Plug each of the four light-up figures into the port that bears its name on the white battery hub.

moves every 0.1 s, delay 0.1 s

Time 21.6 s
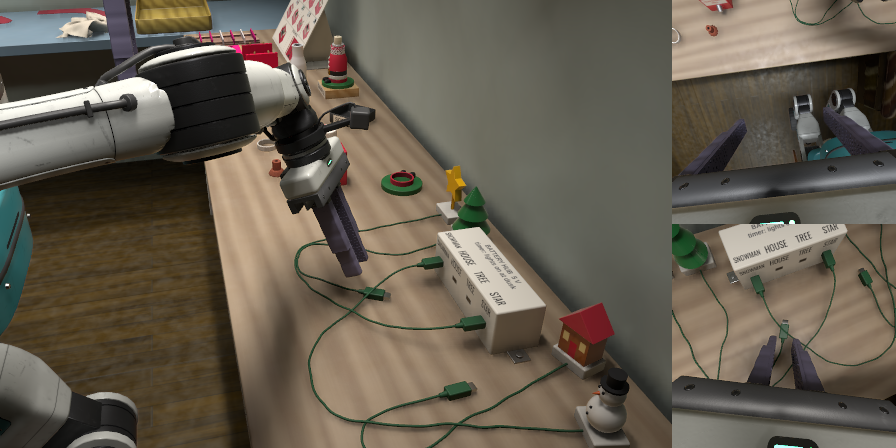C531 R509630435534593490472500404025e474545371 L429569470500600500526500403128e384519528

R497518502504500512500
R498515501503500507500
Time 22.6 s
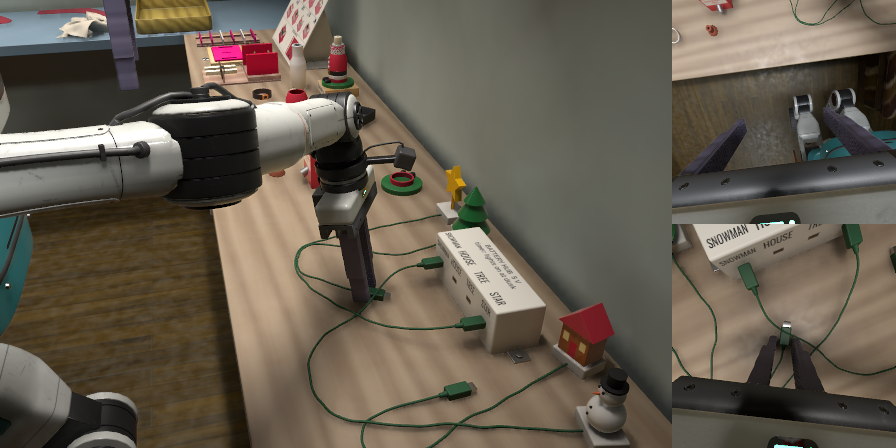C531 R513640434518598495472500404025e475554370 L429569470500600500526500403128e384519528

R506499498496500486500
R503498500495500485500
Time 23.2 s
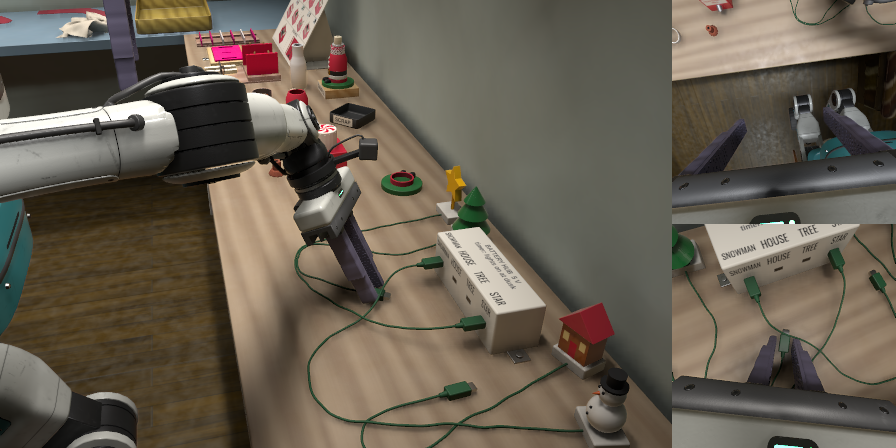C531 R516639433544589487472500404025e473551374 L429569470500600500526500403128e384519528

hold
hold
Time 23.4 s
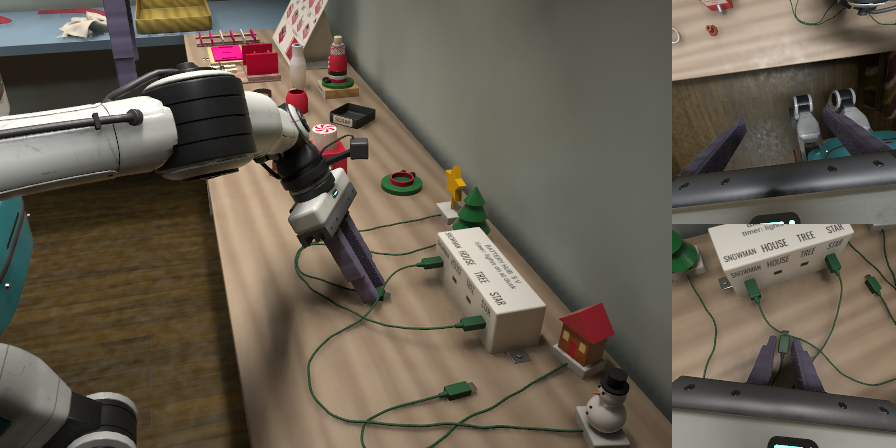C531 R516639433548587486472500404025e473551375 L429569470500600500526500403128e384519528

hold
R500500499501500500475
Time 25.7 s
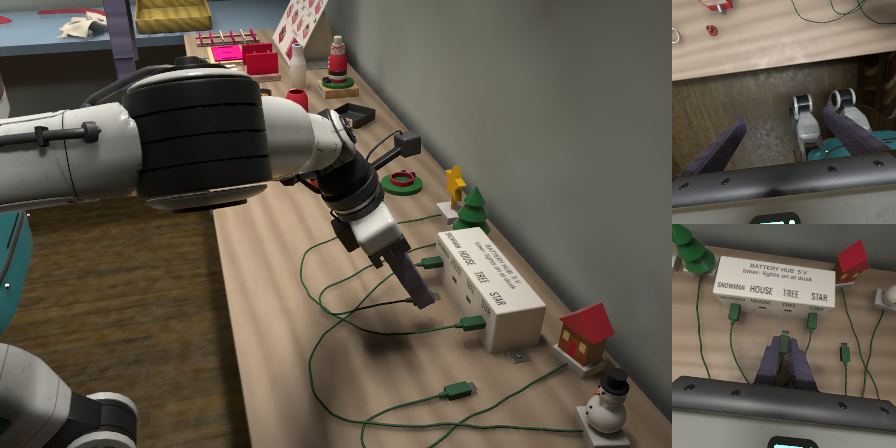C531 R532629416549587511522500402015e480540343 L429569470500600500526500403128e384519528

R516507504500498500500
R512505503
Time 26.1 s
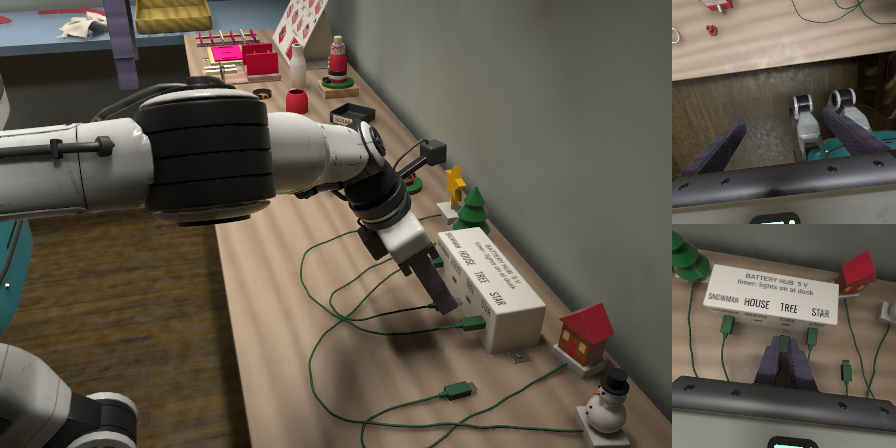C531 R539632418548587512524500403015e480544346 L429569470500600500526500403128e384519528

hold
hold
R503500501
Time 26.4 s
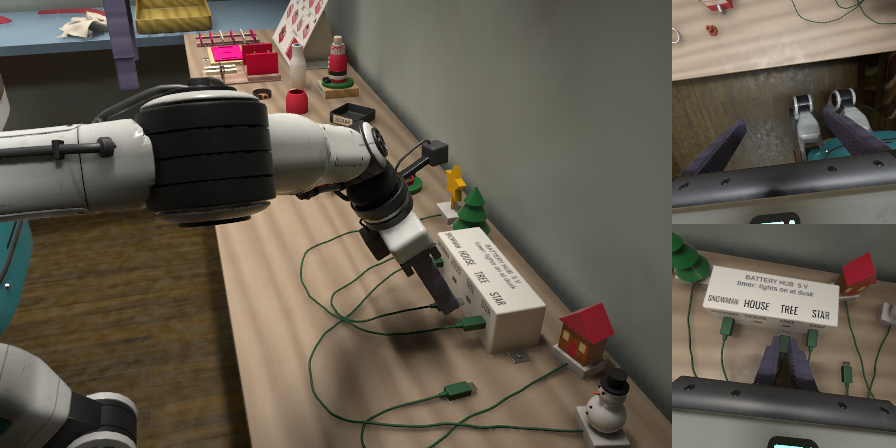C531 R539632418548587512524500403015e480545346 L429569470500600500526500403128e384519528

R506500502
R507500502
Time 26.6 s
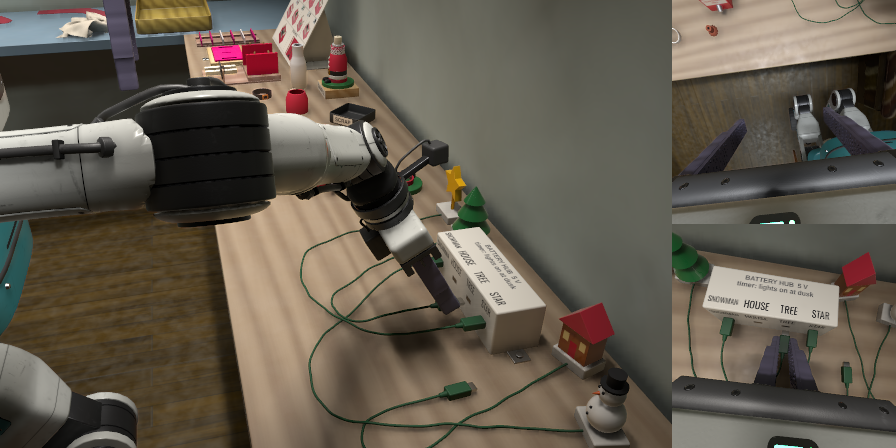C531 R540632418548587512524500403015e480545346 L429569470500600500526500403128e384519528

R507500502
R507500501
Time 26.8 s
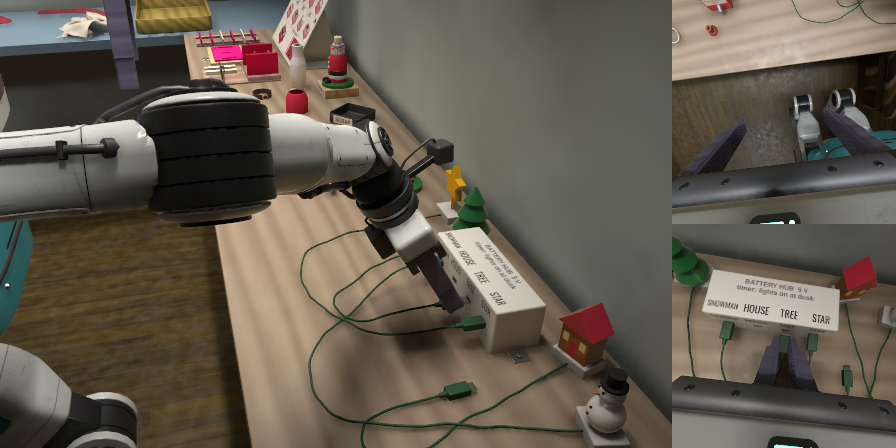C531 R541632419548587512524500403015e480545347 L429569470500600500526500403128e384519528

R508500502500500499500
R510500502501500498500
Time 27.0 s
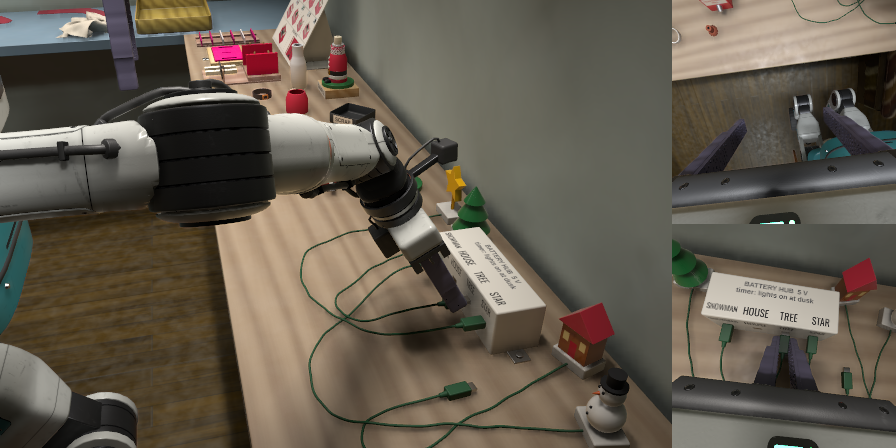C531 R542632419548587512524500403015e480546348 L429569470500600500526500403128e384519528

R511500502501500497500
R511500502
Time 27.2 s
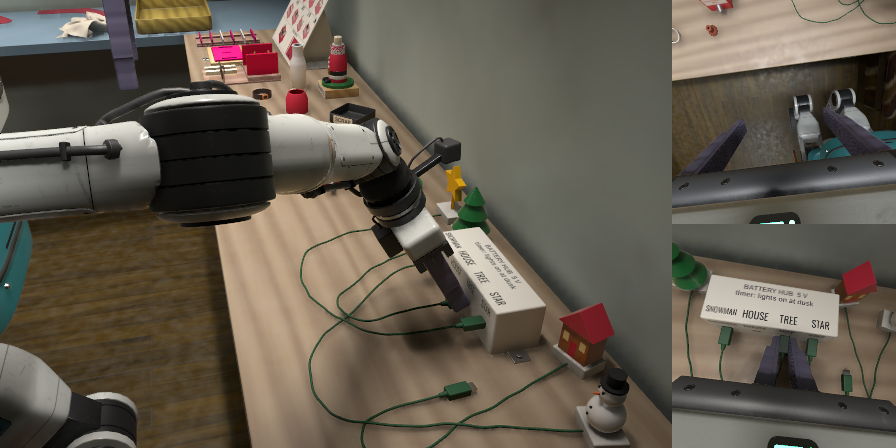C531 R543632419548587512524500403015e480546349 L429569470500600500526500403128e384519528

R513500503501500497500
R514501503
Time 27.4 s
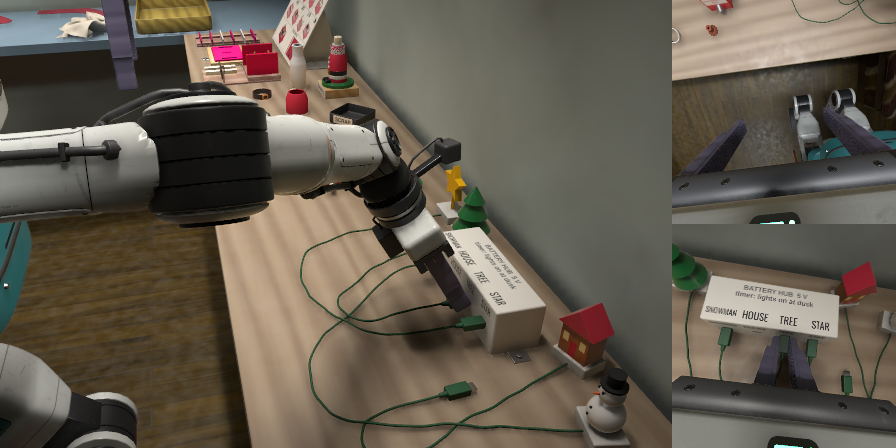C531 R543632419548587512524500403015e480547349 L428569470500600500526500403128e384519528

hold
hold
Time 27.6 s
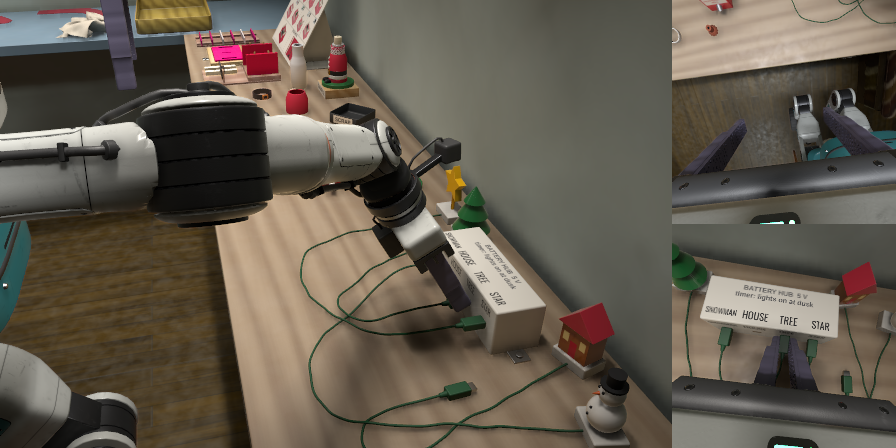C531 R543632419549587511524499403015e480547349 L428569470500600500526500403128e384519528

R506500501501500499500
R499500499501500500500
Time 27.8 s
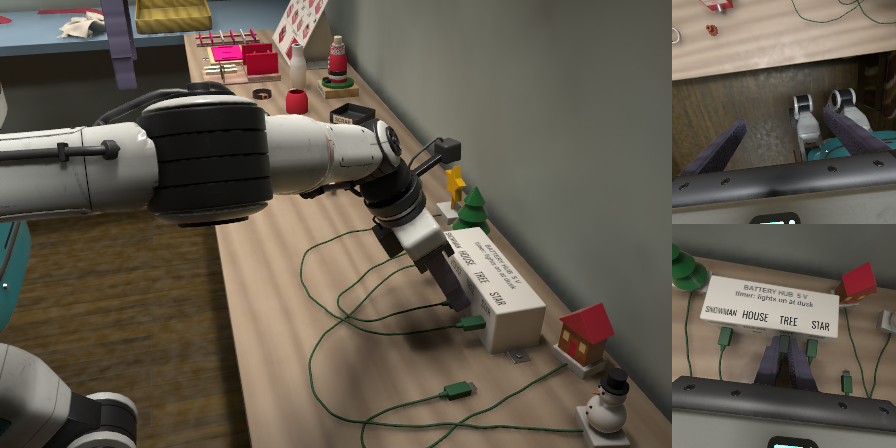C531 R543632419549587511524499403015e480547349 L428569470500600500526500403128e384519528

R497500499
R498500500500500500500
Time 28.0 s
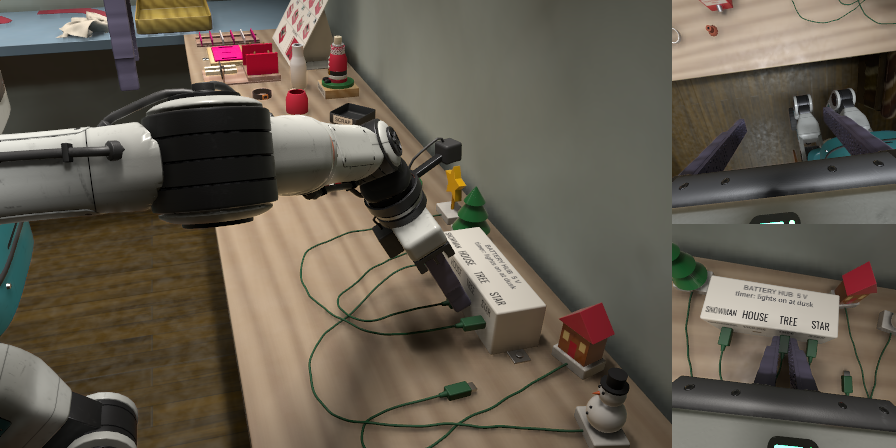C531 R543632419549587512524500403015e480546348 L429570470500600500526500403128e384520528

R498500500
hold
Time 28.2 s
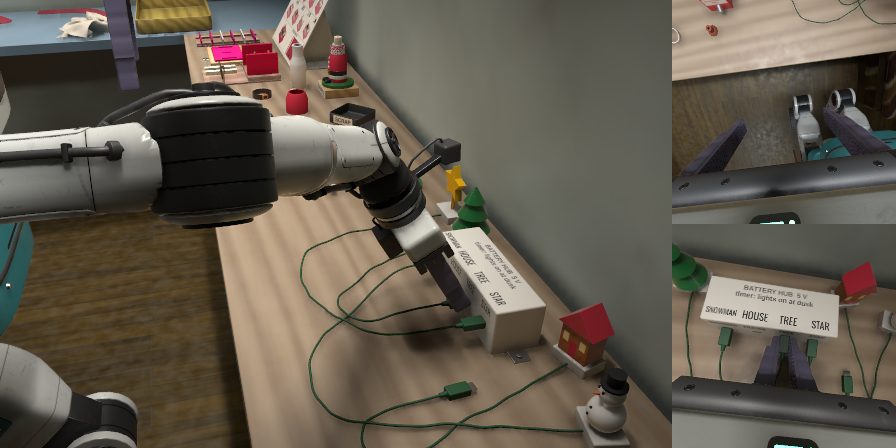C531 R543632419549587512524500403015e480546348 L429569470500600500526500403128e384519528

R498500500500500500517
hold
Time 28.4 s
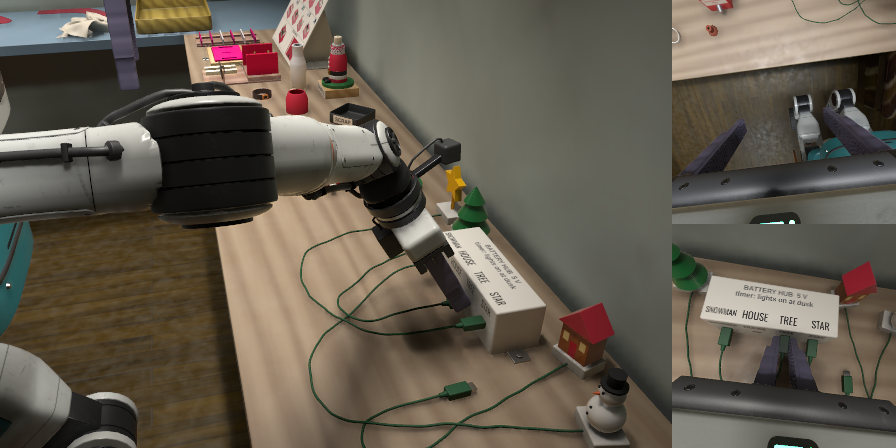C531 R543632419549586512524500403015e480546348 L429569470500600500526500403128e384519528

hold
hold
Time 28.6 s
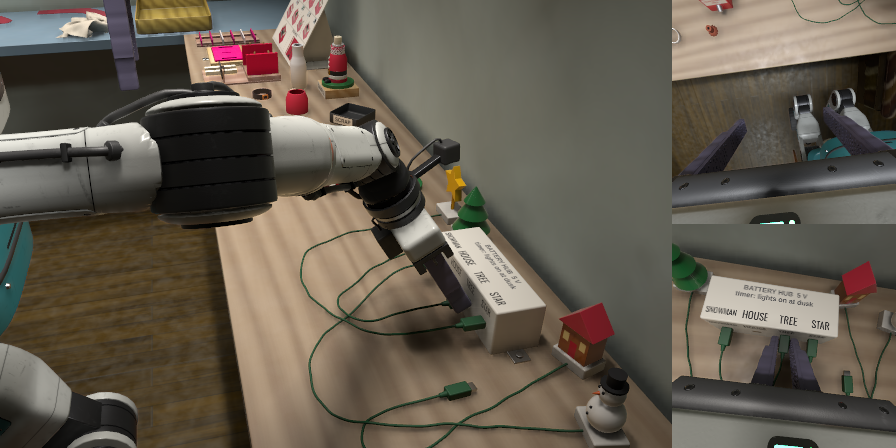C531 R543632419549586512524500403030e480546348 L429569470500600500526500403128e384519528

R499498499
R495492497e499489495
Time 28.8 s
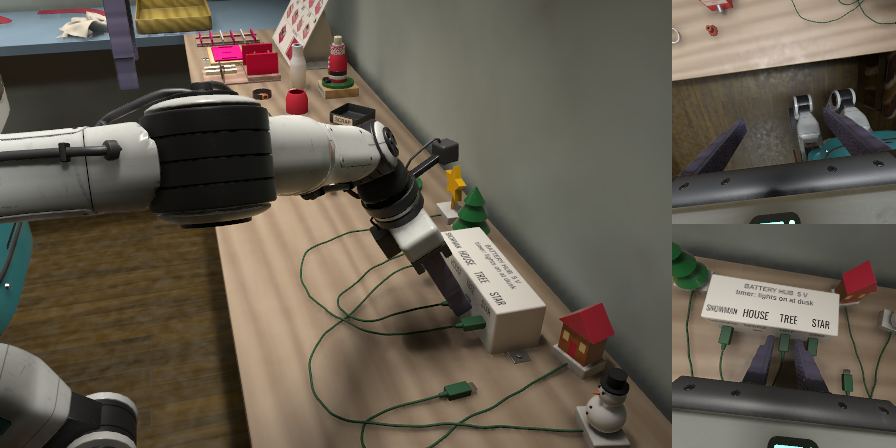C531 R543632419549586512524500403032e480546348 L429569470500600500526500403128e384519528

R490484493
R486481484500499501500
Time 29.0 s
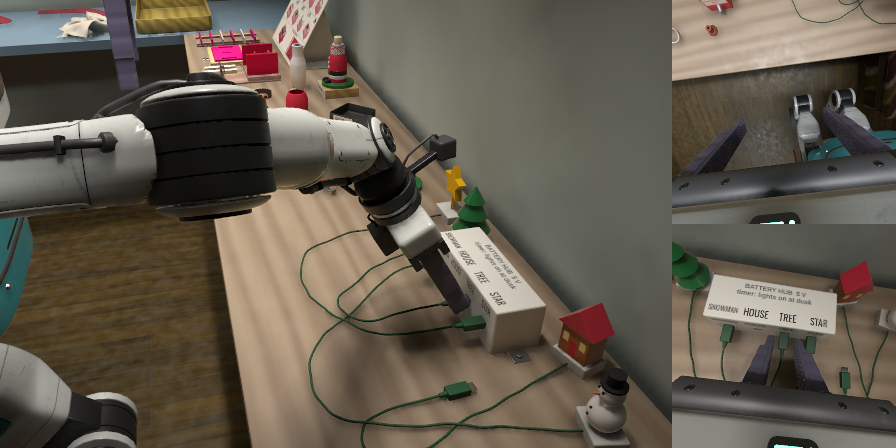C531 R541630418549586512524500403032e480544347 L429570470500600500526500403128e384520528

R485482474
R488488464500498500500
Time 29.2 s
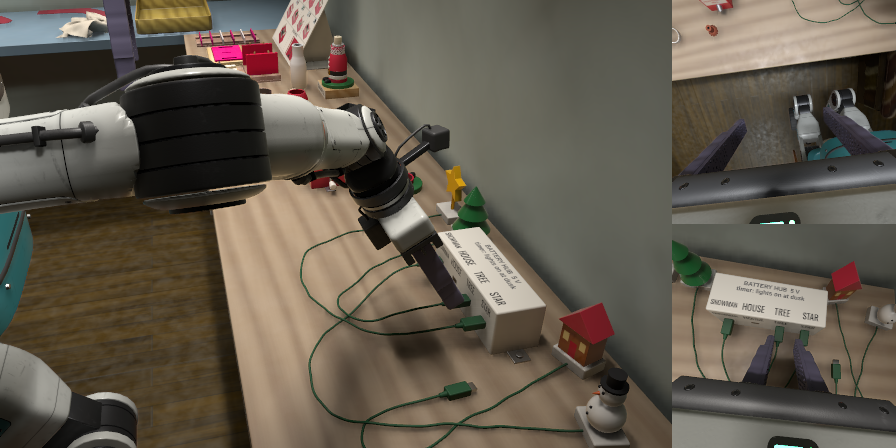C531 R538625414548587513525500403032e480540342 L429569470500600500526500403128e384520528

R491495459500497500500
R493501459500497501500
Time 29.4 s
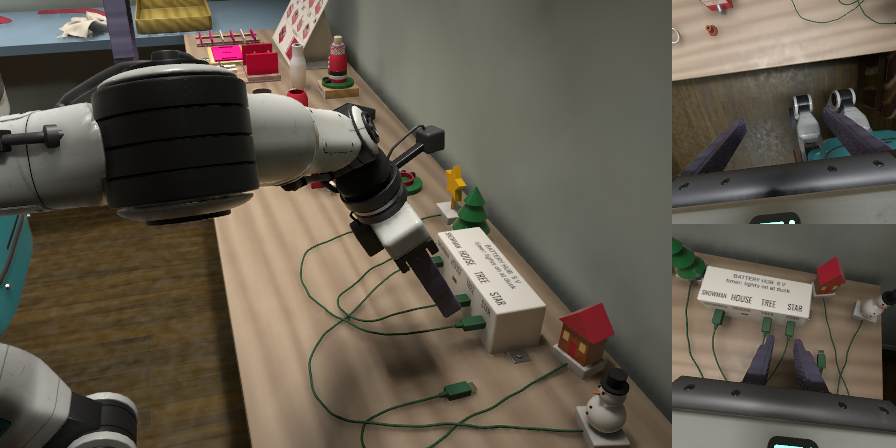C531 R536623405549586514527500404032e479537334 L429569470500600500526500403128e384520528

R494503463499497501500
R495504468499497500500
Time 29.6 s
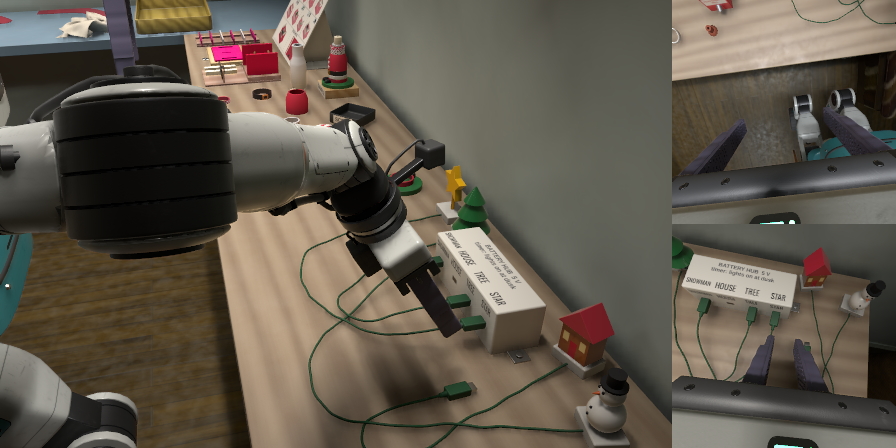C531 R534623396548587515529500404032e477536324 L429569470500600500526500403128e384520528

R496505472
R497504477500499500500
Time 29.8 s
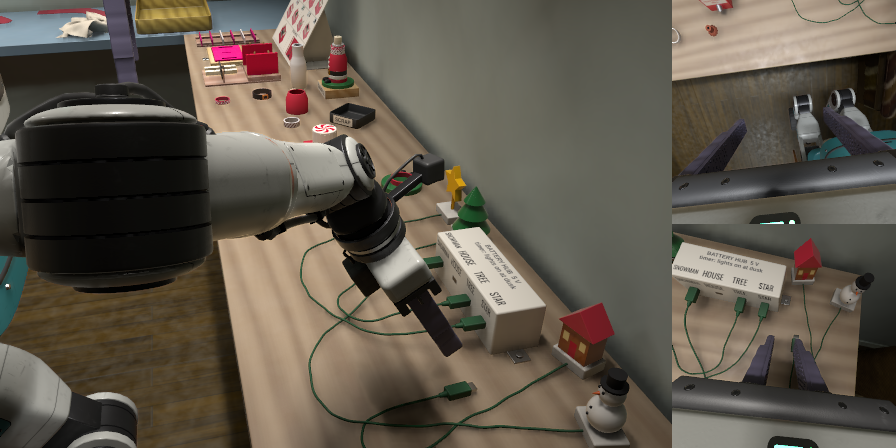C531 R533624390548587515531500405032e475536317 L429569470500600500526500403128e384520528

R498503483
R499502490
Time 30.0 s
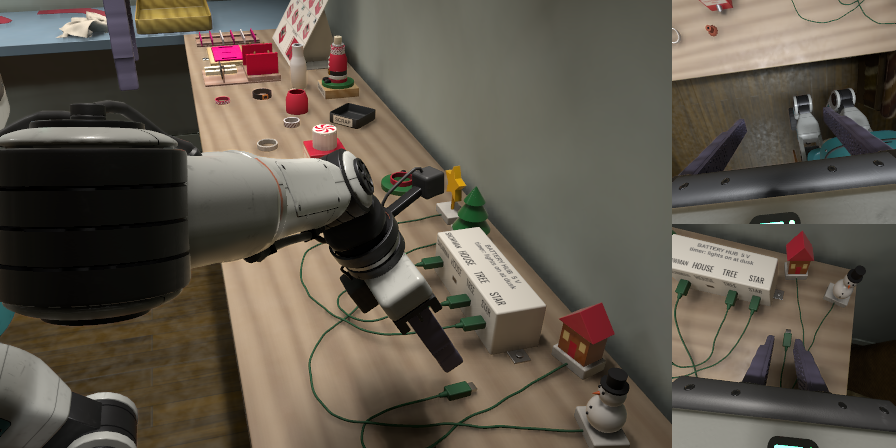C531 R533625385548586516531500405032e473537312 L429569470500600500526500403128e384520528

hold
hold
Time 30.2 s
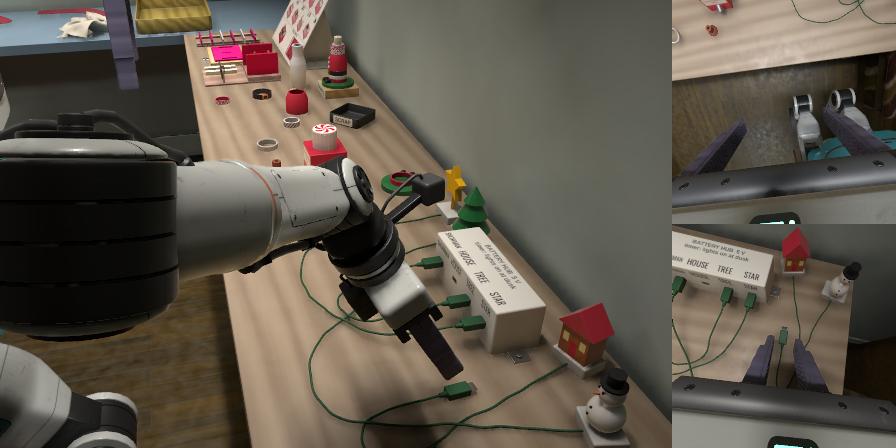C531 R533625383548586516531500405032e473537310 L429569470500600500526500403128e384520528

hold
R504509501
R508518502
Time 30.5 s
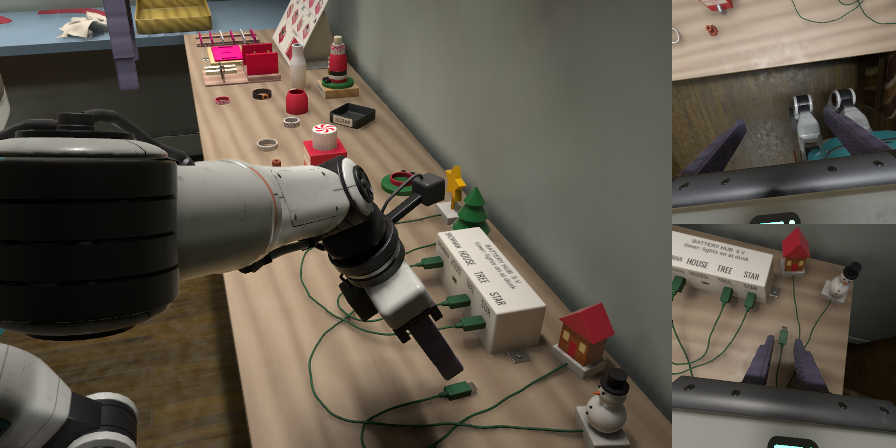C531 R533625383548587516531500405032e473537310 L429569470500600500526500403128e384520528

R508521503
R507519503
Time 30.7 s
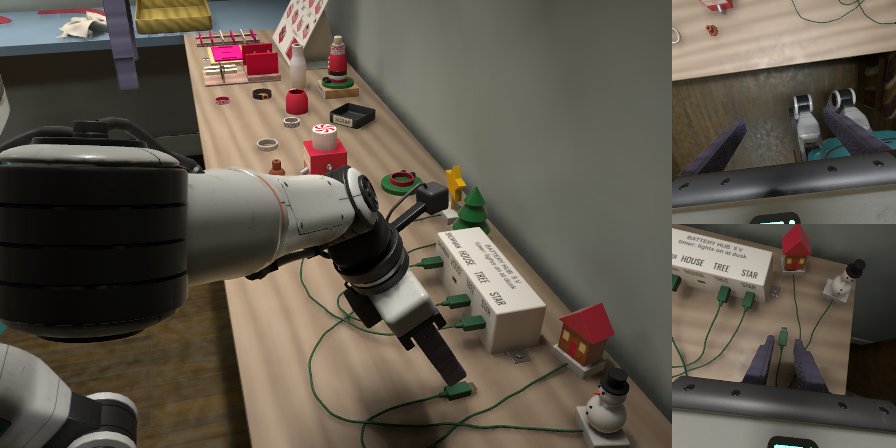C531 R534629384547587516531500405032e474539312 L429569470500600500526500403128e384520528

R506517502e505507510
R505515501
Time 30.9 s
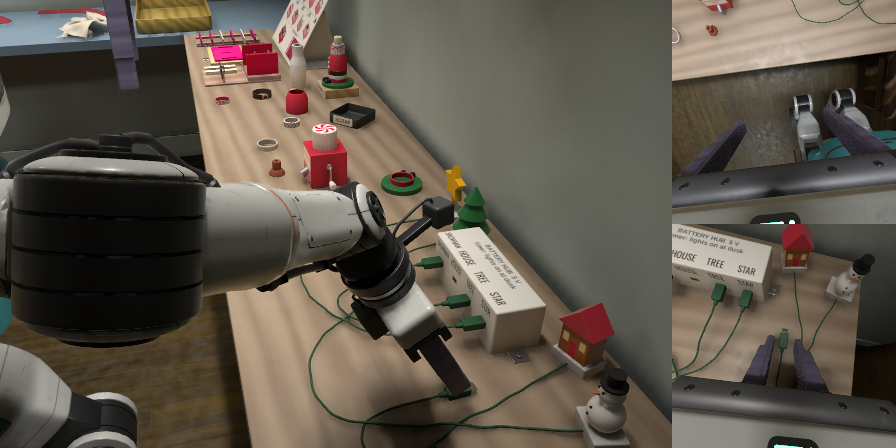C531 R536634385547587516531500405032e475541314 L429569470500600500526500403128e384520528

R504511501
R503509500
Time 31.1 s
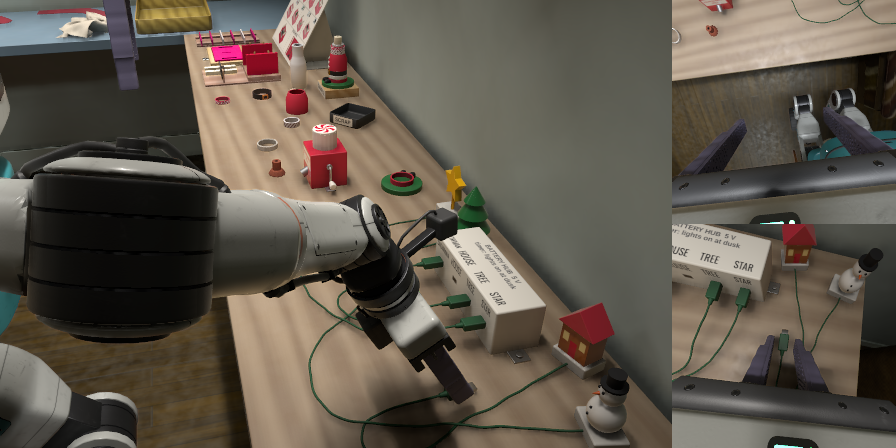C531 R537637385547587516531500405032e476543315 L429569470500600500526500403128e384519528

R501505500
hold
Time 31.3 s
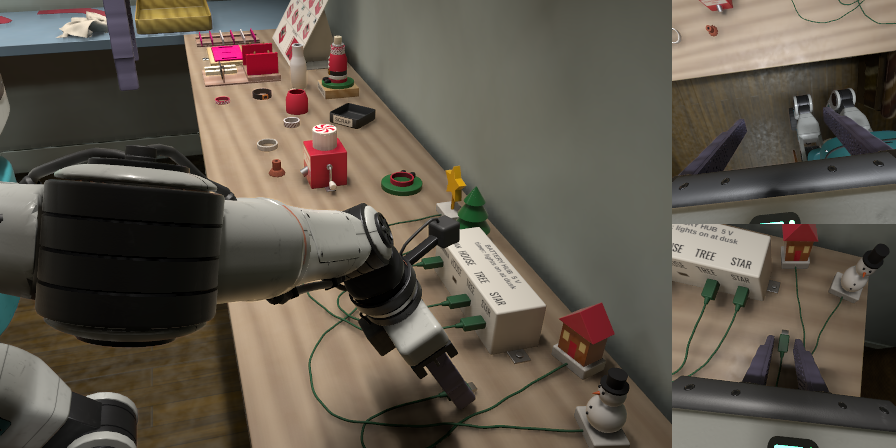C531 R538639385547587516531500405032e476544316 L429569470500600500526500403128e384519528

hold
R500500500500500500468
hold
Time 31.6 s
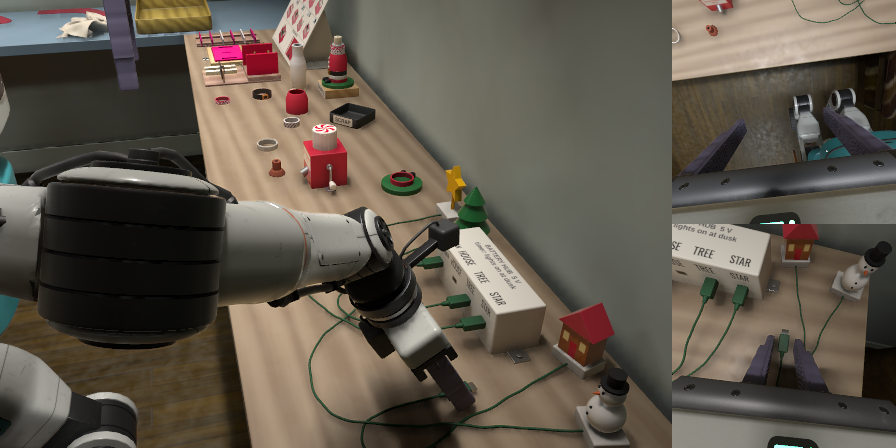C531 R538639385548587516531500405032e476544316 L429569470500600500526500403128e384519528

hold
hold
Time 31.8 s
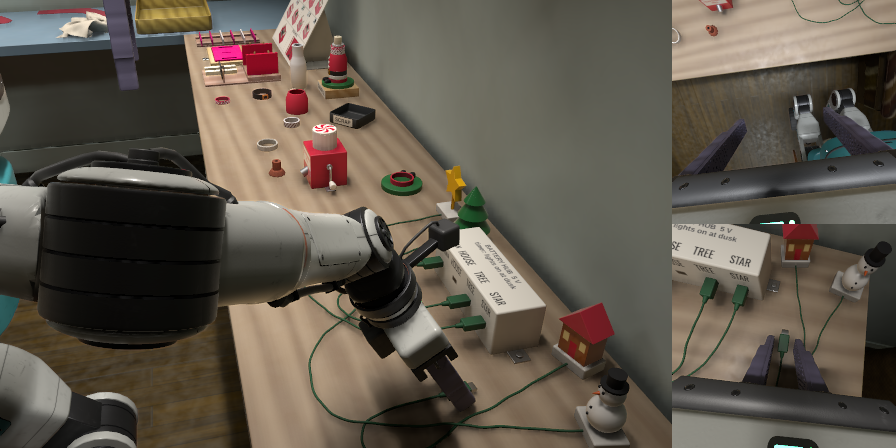C531 R538639385548587516531500405024e476544316 L429569470500600500526500403128e384519528

hold
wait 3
R499491503
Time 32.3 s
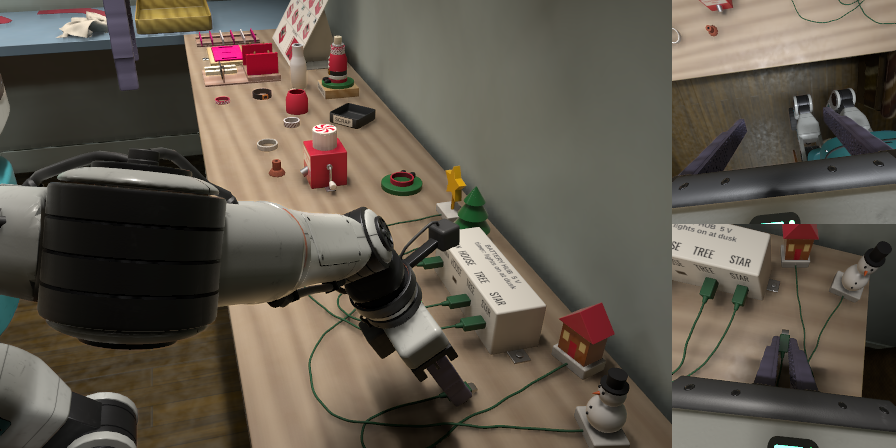C531 R538639385548587516531500405015e476544316 L429569470500600500526500403128e384519528

R499481507
R497474513500501501500
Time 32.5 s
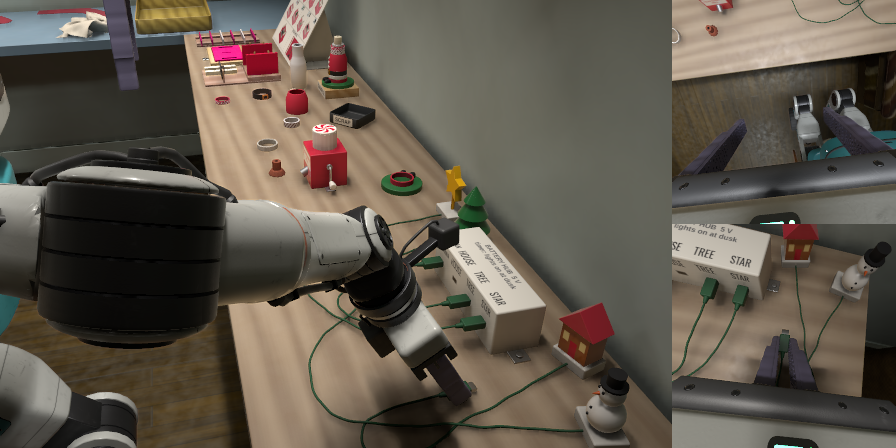C531 R538638386548587516531500405015e476543316 L429569470500600500526500403128e384519528

R495474521500502501500
R493480533
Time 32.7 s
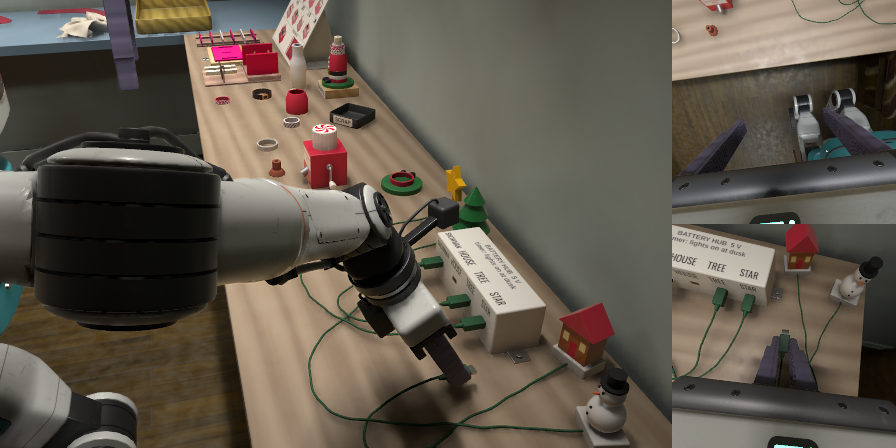C531 R537632388547587515531500405015e476541317 L429569470500600500526500403128e384519528

R491488542500502500500
R489495546500503500500
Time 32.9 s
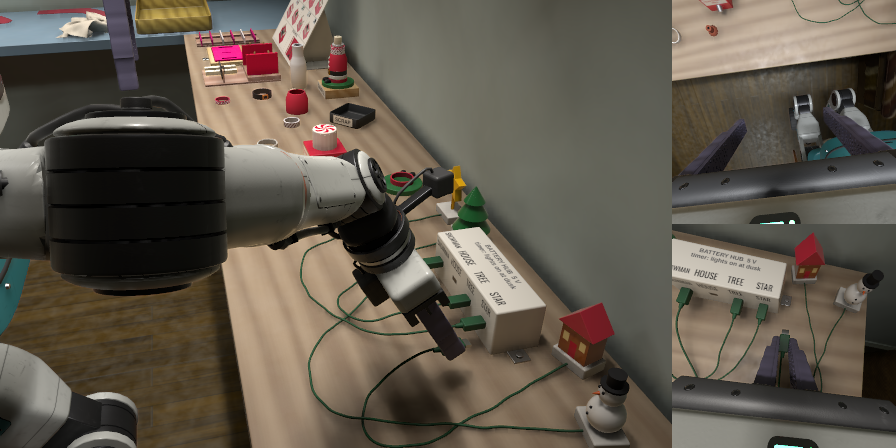C531 R536628395547587515530500404015e477538322 L429569470500600500526500403128e384519528

R489500546500503499500
R491502543500502499500e504502542
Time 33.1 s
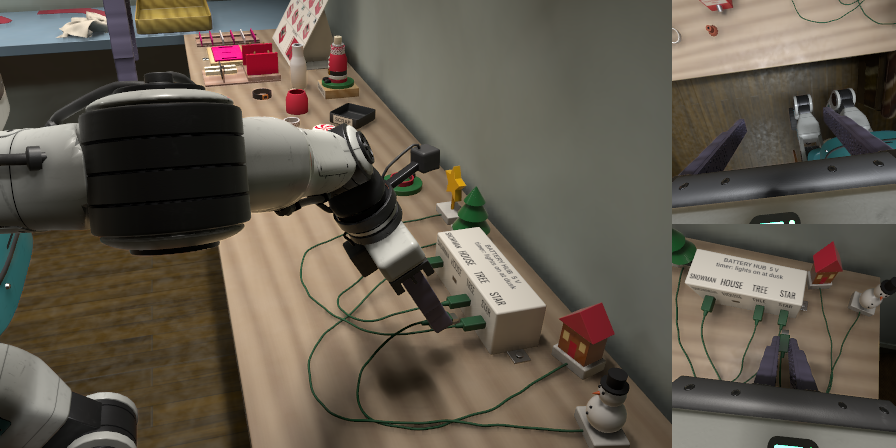C531 R533626405547587513527500404015e479538330 L429569470500600500526500403128e384519528

R493502539500501500500e501501536
R498504534501501500500
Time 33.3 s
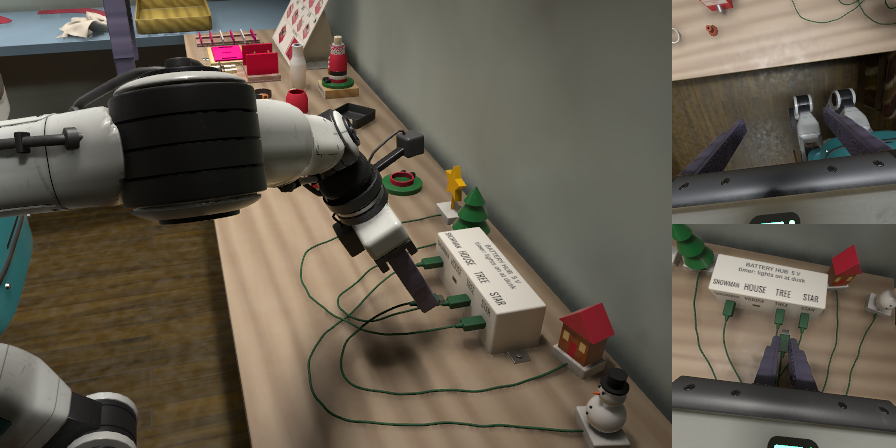C531 R531627415548587512525499403015e480539340 L429569470500600500526500403128e384519528

R503506528
R509508520500501500500
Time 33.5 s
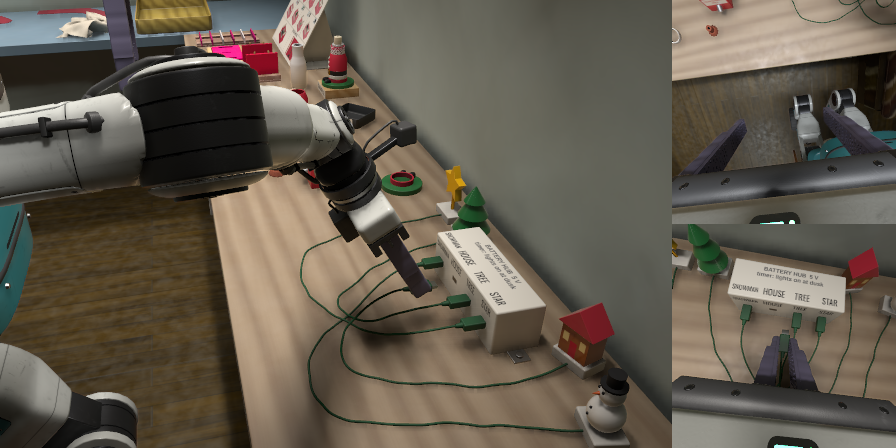C531 R530628422548587512525500403015e479540347 L429569470500600500526500403128e384519528

R513509513
R513508508
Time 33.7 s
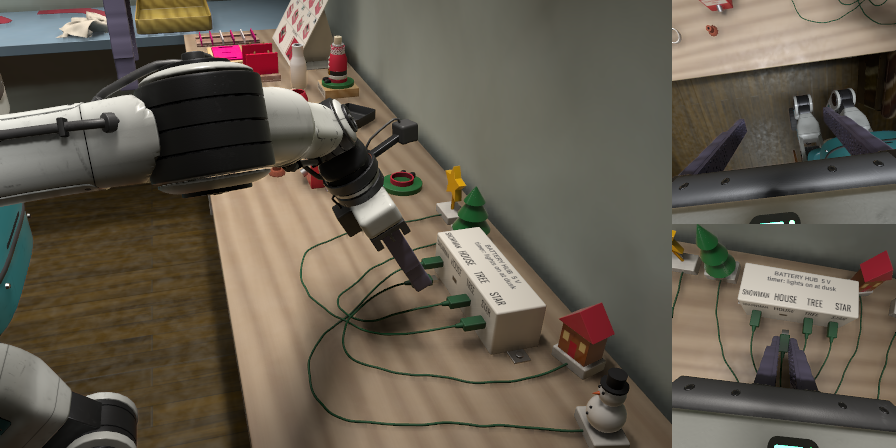C531 R532629427548587512524500403015e479543353 L429569470500600500526500403128e384519528

R510506504
R505503502
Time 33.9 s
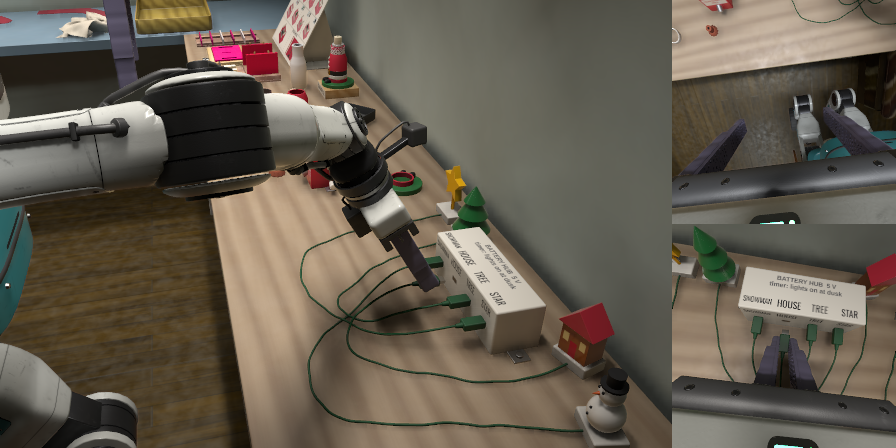C531 R535631429548587511524500403015e479545355 L429569470500600500526500403128e384519528

hold
hold
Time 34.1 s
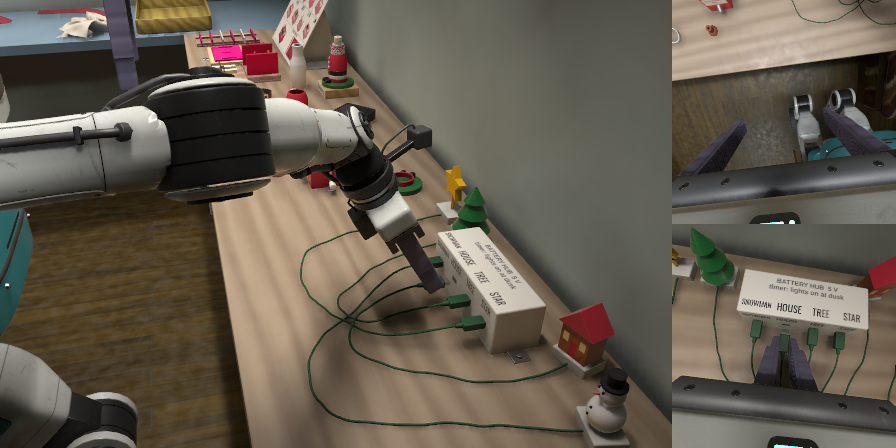C531 R536632430548587512524500403015e479546356 L429569470500600500526500403128e384519528

hold
R504500500
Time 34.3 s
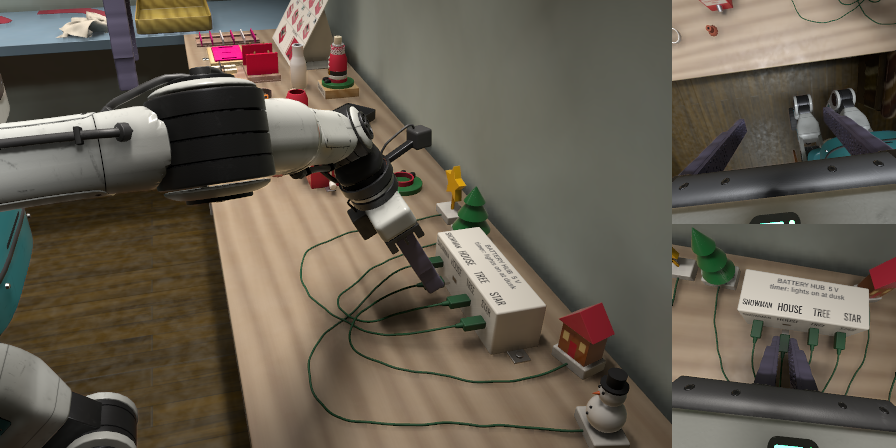C531 R536632430548587512524500403015e479546356 L429569470500600500526500403128e384519528

R507500501
R507500502
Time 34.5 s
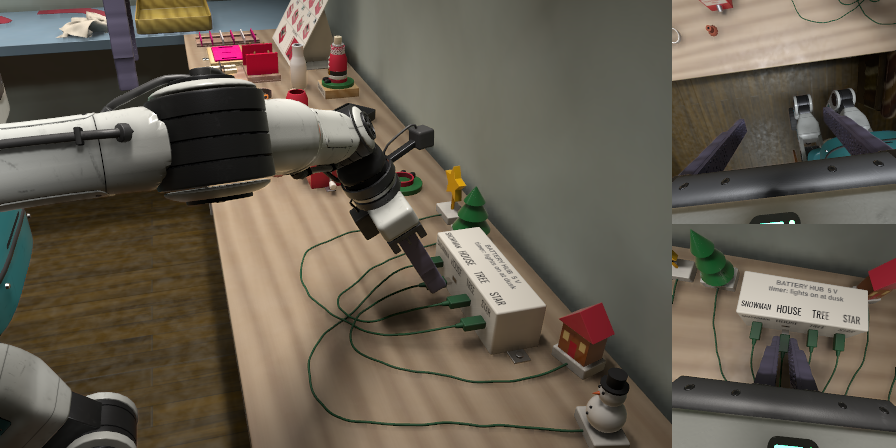C531 R537632430548587512524500403015e479546356 L429569470500600500526500403128e384519528

R507499502500500499500
R507500502
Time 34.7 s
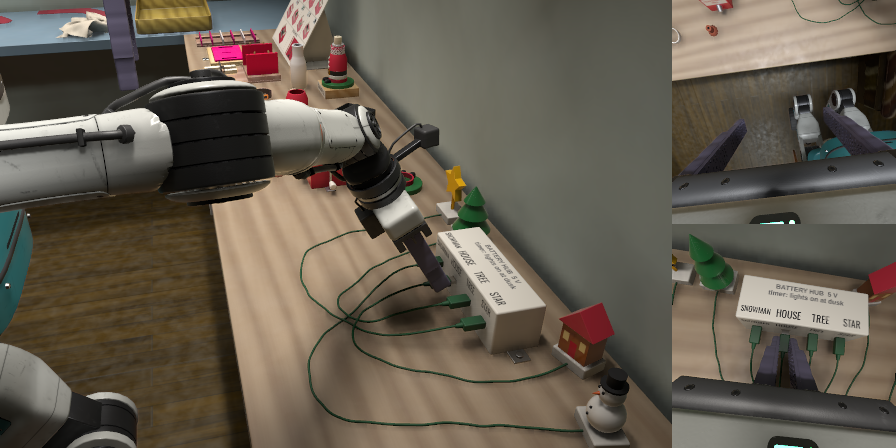C531 R538632430548587512524500403015e479547357 L429569470500600500526500403128e384519528

R508500502501500499500
R509500502501500498500
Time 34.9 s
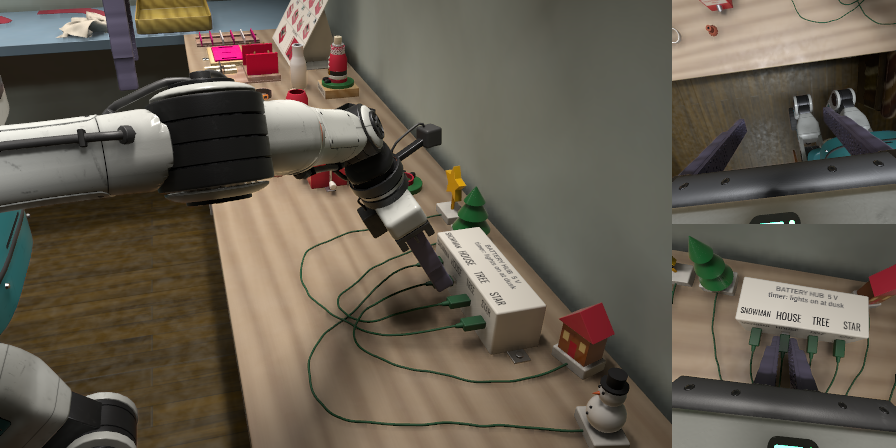C531 R539632430548587511524500403015e478547358 L429569470500600500526500403128e384519528

R511500502
R511500502501500497500
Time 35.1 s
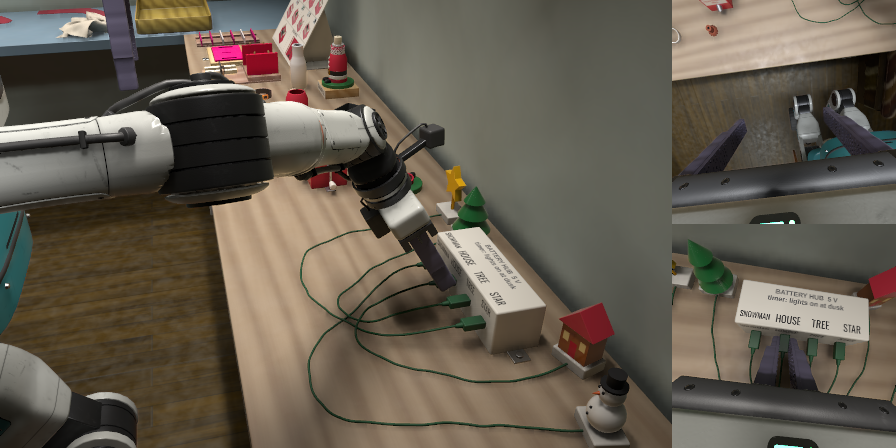C531 R540632431549587512523500403015e478548358 L428569470500600500526500403128e384519528

R513500503
R514500503
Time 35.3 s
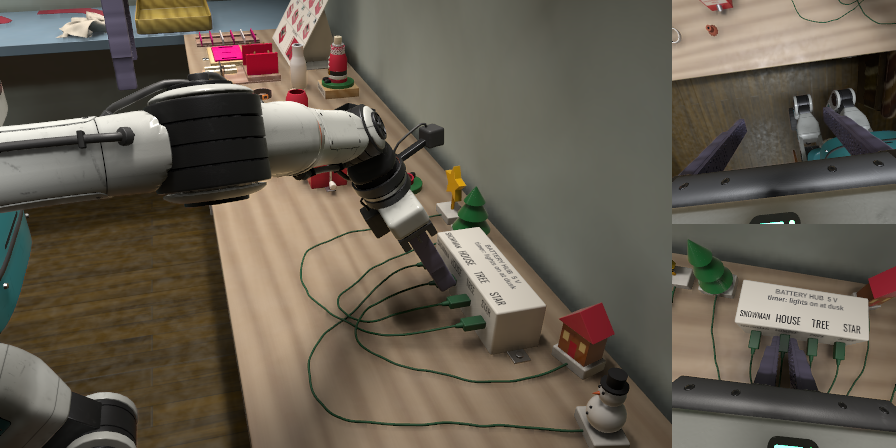C531 R540632431549587511523500403015e478548359 L428569470500600500526500403128e384519528

hold
hold
R506500501501500498500
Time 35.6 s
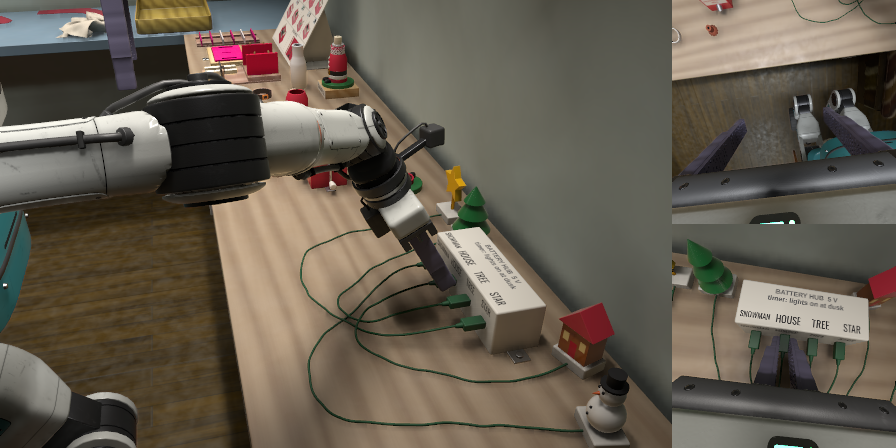C531 R540632431548587511523500403015e478548359 L428569470500600500526500403128e384519528

R499500499501500499500
R498500499501499500500
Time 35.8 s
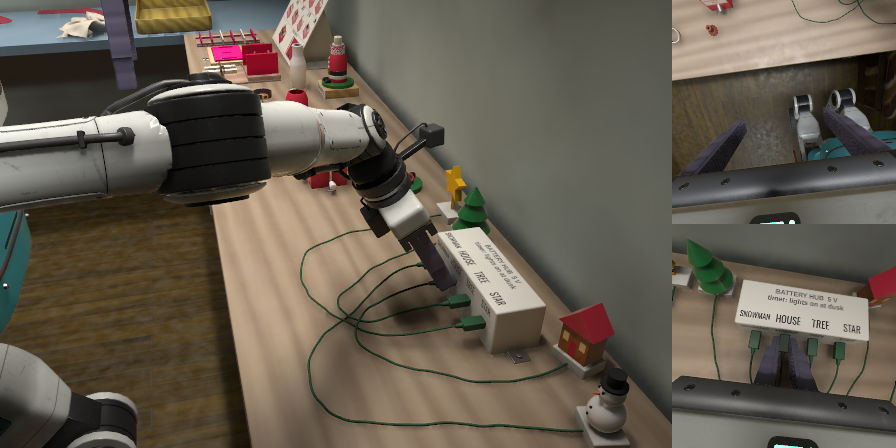C531 R540632431549587511523499403015e478548359 L428569470500600500526500403128e384519528

hold
hold
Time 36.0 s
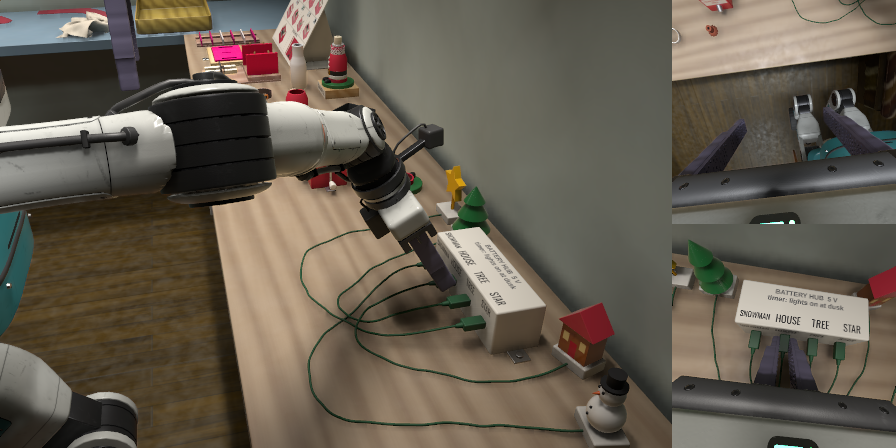C531 R540632431549586512524500403015e479548358 L429570470500600500526500403128e384519528

hold
R498500500499500500517
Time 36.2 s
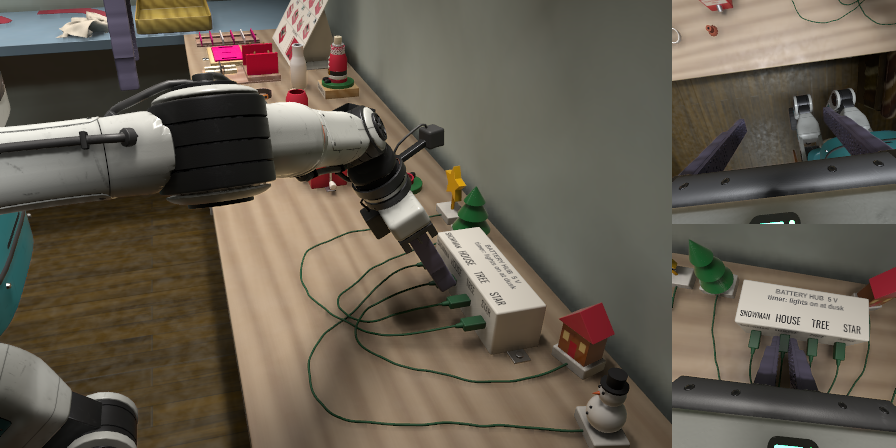C531 R540632431549586513524500403015e479548358 L429569470500600500526500403128e384519528

hold
hold
